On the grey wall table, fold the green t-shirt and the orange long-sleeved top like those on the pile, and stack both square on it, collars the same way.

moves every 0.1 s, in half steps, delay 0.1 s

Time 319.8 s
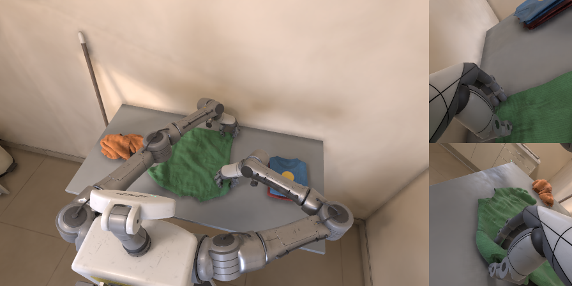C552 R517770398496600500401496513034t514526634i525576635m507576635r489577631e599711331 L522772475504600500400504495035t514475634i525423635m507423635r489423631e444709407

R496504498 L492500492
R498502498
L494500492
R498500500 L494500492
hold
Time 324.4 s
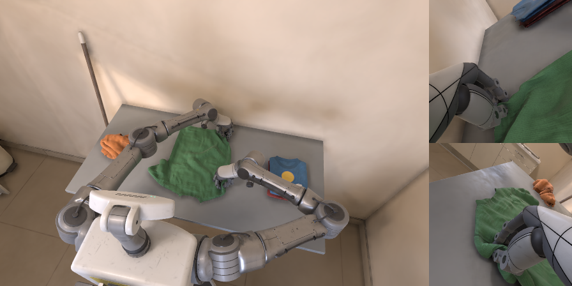C552 R513773399496600500401496513000t518548631i526562634m507564634r489559631e598714334 L517773475504600500400504495000t519449630i529439635m506441634r489443632e428712414

R498504498t502525487 L496504496t502476487i492519492
R500490496t502525487 L500494496t502476487r500501500
R502470496500498498500t502525487 L506480496t502476487
R498460498500498496500t502525487r500499500 L506472498502500502500t502476487i496521490
R488462497500500496500t502525487 L500470496t502476487i497522490
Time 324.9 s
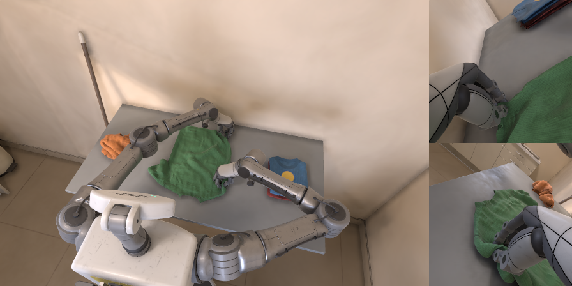C552 R513769399497600501401497512000t518548631i527562634m507564635r489559631e598713334 L518771475503600500400503495000t519449630i524438636m506441634r489444632e429711414

R480464501500500496500t502525487 L492472496502502500500t502476487
R480466503498500494500t502525487 L490476497t502476487
R474468502498500492500t502525487i495482493 L486478499500504500500t502476487
R466474504498500492500t502525487 L482480499500506502500t502476487
R460476504498500492500t502525487 L478480501500508504500t502476487
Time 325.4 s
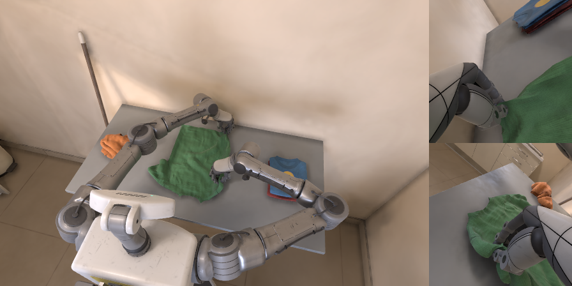C552 R508760399503600499401503512000t518548631i524563635m507563635r489559631e596708341 L516764475502600501400502498000t519449631i519437636m505443634r489445632e428707415

R458476506499500490500t503526487i498480492m499490496 L476480501500508506500t502476487
R456484505499500490500t503526487 L474484498500508506500t502476487
R454494505500500492500t503526487m499490496r500499500 L470492500500506504500t502476487
R452500505500500492500t503526486m500489495 L468498502500506504500t502476487
R452502505499500490500t503526486r500498500 L468500500500508506500t502476487
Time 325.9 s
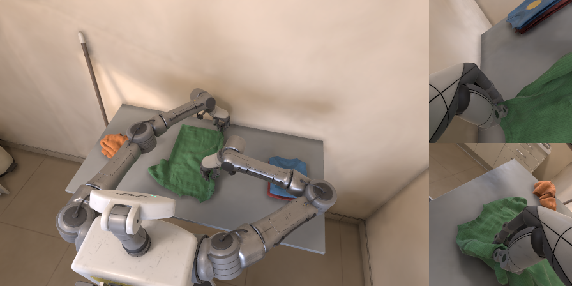C552 R498757401510599499401510512000t518549631i527562635m506562635r489558632e590708351 L510762477498600500400498504000t519449630i518437636m505443634r489445632e428705415

R456508505499500490500t503526486 L472504498500508506500t502476487
R460514504501500490500t503526486 L474508498500506504500t502476487
R464518504500500492500t503527486 L476512497502506504500t502476487
R464520504498500492500t503527486 L474512498502506506500t502476487
R470522502498500492500t503527486 L476512497500506504500t502476487
